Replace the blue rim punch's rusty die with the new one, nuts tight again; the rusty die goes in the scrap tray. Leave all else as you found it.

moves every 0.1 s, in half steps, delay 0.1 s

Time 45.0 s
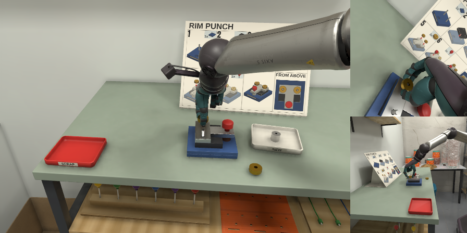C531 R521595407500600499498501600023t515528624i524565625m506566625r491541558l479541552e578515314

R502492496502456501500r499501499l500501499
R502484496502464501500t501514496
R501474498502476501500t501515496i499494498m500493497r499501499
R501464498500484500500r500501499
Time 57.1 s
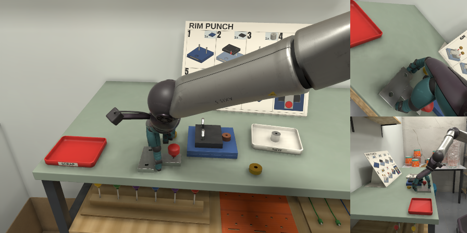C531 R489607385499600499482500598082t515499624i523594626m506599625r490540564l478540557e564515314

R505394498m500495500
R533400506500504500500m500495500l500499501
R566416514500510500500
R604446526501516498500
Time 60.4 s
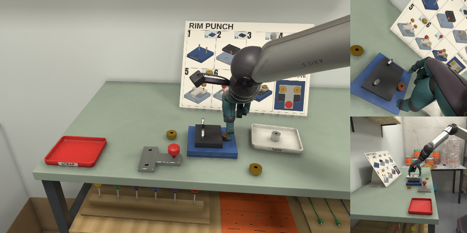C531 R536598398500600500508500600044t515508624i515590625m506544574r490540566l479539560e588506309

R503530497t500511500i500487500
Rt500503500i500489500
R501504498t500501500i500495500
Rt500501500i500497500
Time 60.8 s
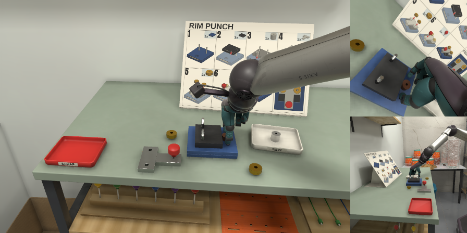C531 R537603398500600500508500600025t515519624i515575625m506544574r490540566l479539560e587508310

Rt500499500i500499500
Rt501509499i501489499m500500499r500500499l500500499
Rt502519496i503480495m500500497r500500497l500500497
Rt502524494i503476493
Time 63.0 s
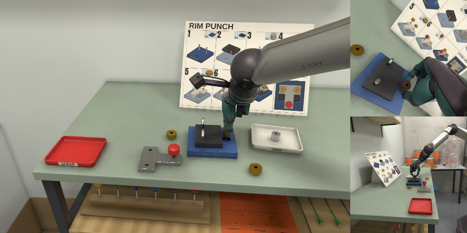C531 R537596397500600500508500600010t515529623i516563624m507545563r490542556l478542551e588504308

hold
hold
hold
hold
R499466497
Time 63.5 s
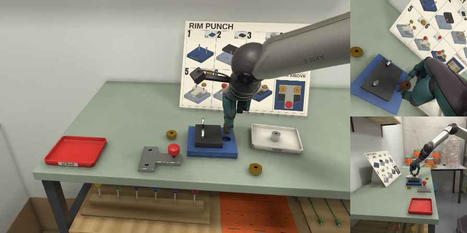C531 R537595398500600500508500600010t515529623i516563624m507545563r490542556l478542551e588504308

R493438497500498500500
R455426493506490501500
R411438489511482500500
R365464484515474500500
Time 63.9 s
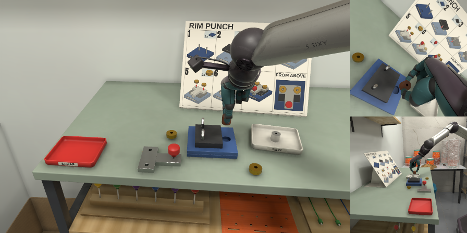C531 R531586397500600502504498600010t515529623i516563624m507545563r490542556l478542551e587500306

R341482485520470500500
R331492482521468503500
R329496482521466503500
R329496482520466504500
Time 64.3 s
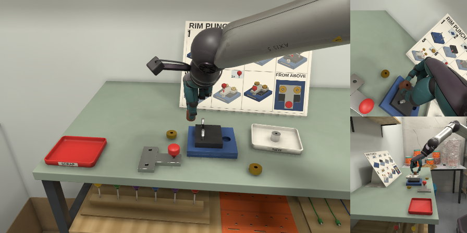C531 R505584396498599513487487598010t515529623i516563624m507545563r490542556l478542551e574501309

R329498482522466505500
R329498482521466507500
R329498482521466507500
R329498482521466507500
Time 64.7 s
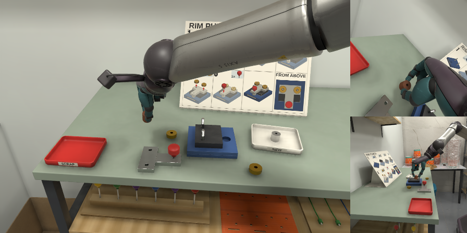C531 R477583394492597523469476592010t515529623i516563624m507545563r490542556l478542551e560507310

R329500482520466509500
R331498482519466511500
R337504483519466511500
R367530485516472509500
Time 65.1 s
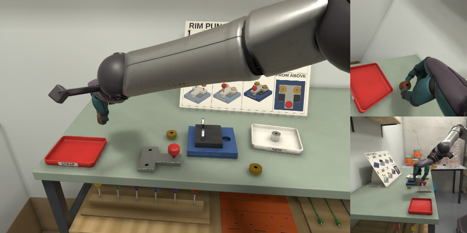C531 R449584392483594530454465582010t515529623i516563624m507545563r490542556l478542551e545516310

R402560490512480507500
R446584494508488506500
R475592498
R495586498
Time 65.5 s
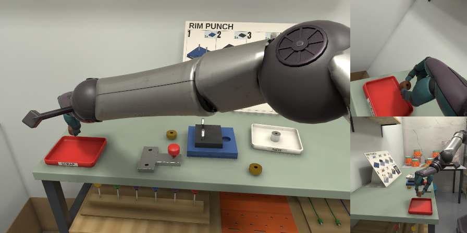C531 R436595391477592533448460575010t515529623i516563624m507545563r490542556l478542551e535528309

R501570498
R502544496
hold
hold
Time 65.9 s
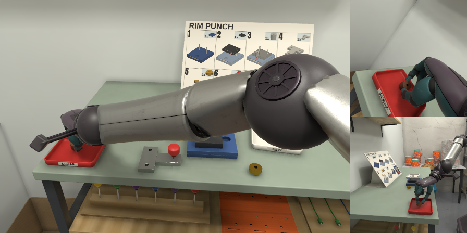C531 R436604391477591533448459575010t515529623i516563624m507545563r490542556l478542551e533534309

hold
hold
R503498497t500506499i500494499
Rt500499500i500499500
Rt500498500i500502500
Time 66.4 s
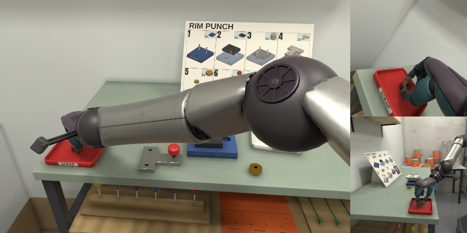C531 R436605391477591534448459575011t515529624i516563625m507545563r490542556l478542551e533534309

Rt500496500i500504500
Rt500497500i500504500
hold
hold
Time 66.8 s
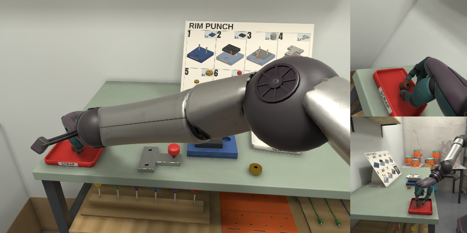C531 R436605391477591534448459575016t515525624i516567625m507545563r490542556l478542551e533534309

hold
R501482498
R501452498
R507418499500502500500
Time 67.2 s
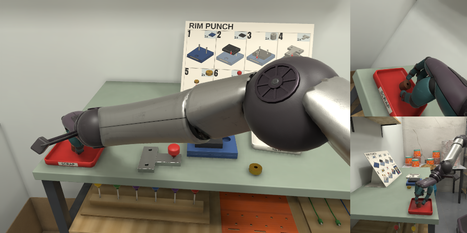C531 R436604391477591534448459575017t515524624i516568625m507545563r490542556l478542551e533533309

R521396498498504499500t500498500i500502500m500499505r500498503l500500502e530436502
R555406500496508498500i500503501m500498507r500498506l500499503e551428509
R599436504492514494500t500497501i499503501m500498507r500500505l501497504e578426512
R640468509490520493500i499502501m500500506r500500503l501498505
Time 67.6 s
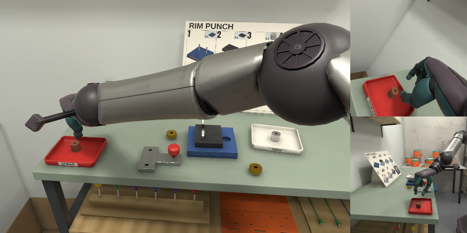C531 R440589391478592533450460577019t515523624i516570625m507543568r490540560l478541553e540521310

R663486513488522493500i500501500m499500505r500500502l500500503
R670494511486524492500i500501500m500500502r500500502l500500503
R673498513485524494500m500500502r500500502
R673500513485526494500r500500502
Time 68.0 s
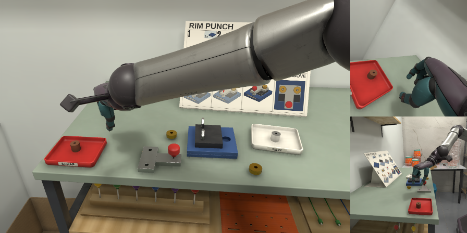C531 R465587393485594530458467585022t515521625i515572626m506543573r490541563l478539558e557510311

R675500514485526494500r500500502l500500501
R673498513485524494500e593462488
R673498513483524495500e593468486
R673498513485524495500e590474485
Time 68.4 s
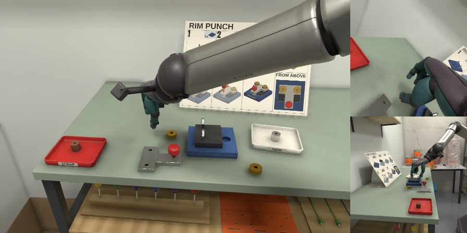C531 R493587396492597524470475592022t515521625i515573626m507543574r490541565l478539559e572503309

R673498513485526495500r500499501e587476481
R673498513485526495500
R673496515484526497500
R673496515484524497500
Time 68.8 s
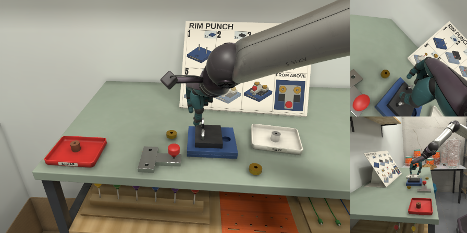C531 R521587398497599516483484597022t515521625i515573626m507543574r490540566l478539559e586499306

R673498515484524497500
R673498515486524498500
R671498514485524500500
R660504514487522501500
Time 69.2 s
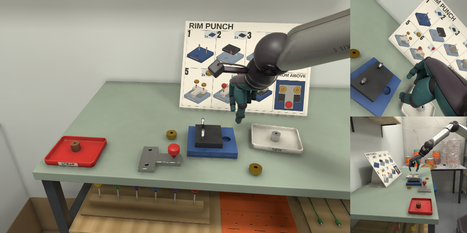C531 R548587400500600507496493600022t515521625i515573626m507543574r490540566l478539559e599499302

R644516511487520501500
R608532508491516500500
R566548503494510499500
R531550498
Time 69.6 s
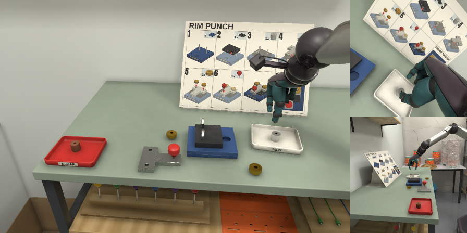C531 R570590402499600501507499600022t515521625i515573626m507543574r490540566l478539559e607503301

R510534498
hold
hold
hold
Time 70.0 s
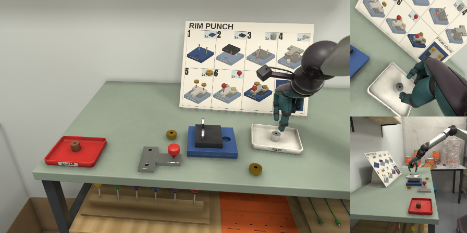C531 R572596402500600500508500600022t515521625i515573626m507543574r490540566l478539559e607505302

hold
R501520498
R501540498
R501556498
R501554498
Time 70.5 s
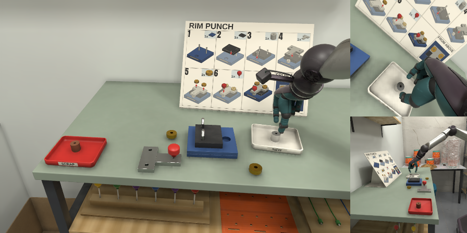C531 R572599402500600500508500600022t515521625i515573626m507543574r490540566l478539559e607507304

R501538498
hold
hold
hold
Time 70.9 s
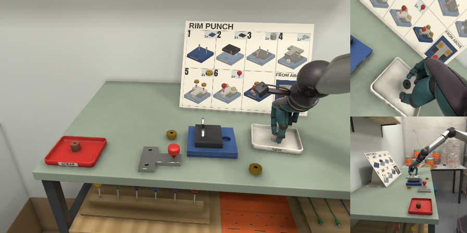C531 R572606402500600500508500600022t515521625i515573626m507543574r490540566l478539559e606510305

hold
Rt500506500i500494500
hold
Ri500494500
Rt500505500i500494500
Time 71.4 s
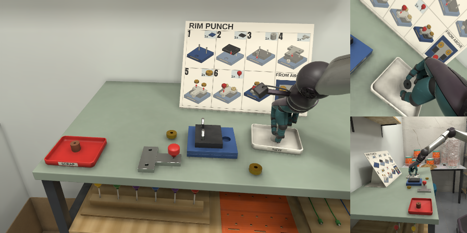C531 R572606402500600500508500600014t515526625i515567626m507543574r490540566l478539559e606510305

Rt500505500i500494500
Rt500505500i501493500
Rt500502499i500495499
Rt500508498i501491497m500500498r500501498l501500499
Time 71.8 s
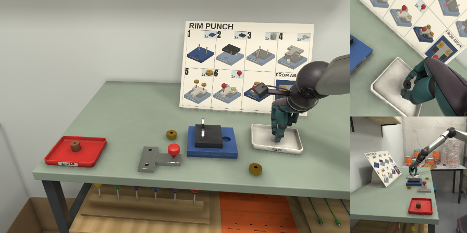C531 R572606402500600500508500600010t515528625i515564627m507543574r490540566l478539559e606510305

Rt501514496i502486495m500500497r500500497l501500497
Rt501516495i502486495m500500497r500500497
Rt502517495i503485495m500500497r500500497l501500497
Rm500500497r500500497
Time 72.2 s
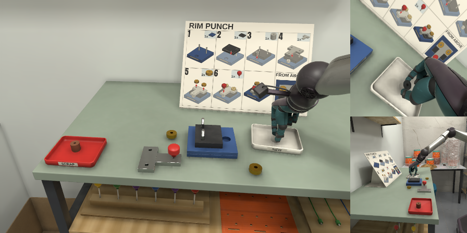C531 R572606402500600500508500600008t515529624i515562626m507543571r490540563l479539556e606510305

Rt501515496m500500497r500500497l500501498
Rm500500497r500500497l500500498
hold
Rt502516495m500500497r500501497l500501498
hold
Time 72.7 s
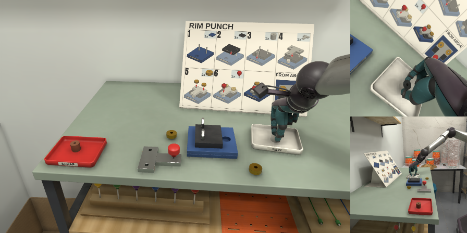C531 R572606402500600500508500600009t515529624i516562626m507544567r490540559l479540553e606510305

Ri501485495m500500497l500501498
R502496496t502515496m500501498r499501498l500501499
R502482496
R502468496
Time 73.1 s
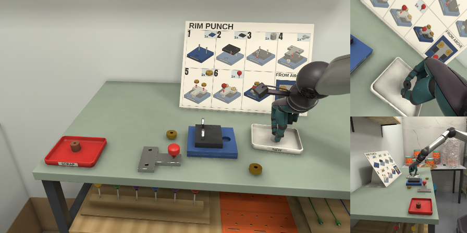C531 R572606402500600500508500600009t516529624i515562626m507544564r490541557l478541551e606509305

R501456498m500501499r500502499
R501456498
R501466498
hold
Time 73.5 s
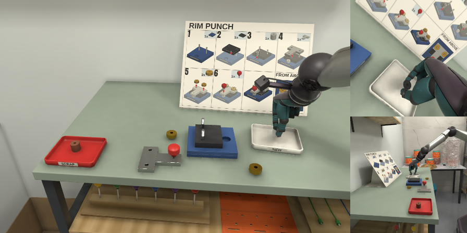C531 R572600402500600500508500600009t516529624i515562626m507545563r490543556l478542551e607507303

hold
hold
hold
R491478496
R474462495
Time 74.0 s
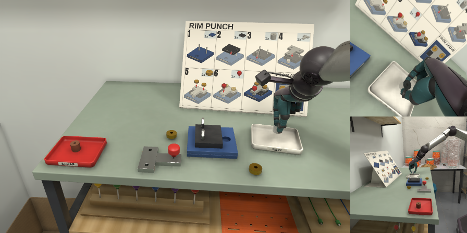C531 R572598402500600500508500600009t516529624i515562626m507545563r490543556l478542551e607506303

R435460489
R400474484
R371490480
R361498478
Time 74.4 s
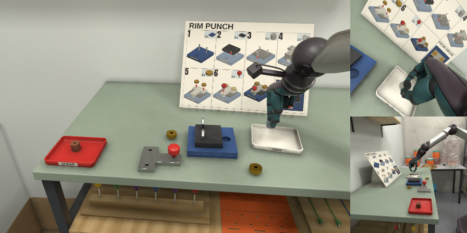C531 R562593401500600500508500600009t516529624i515562626m507545563r490543556l478542551e600503304

R371504480
R390512482
R429528488
R462540492
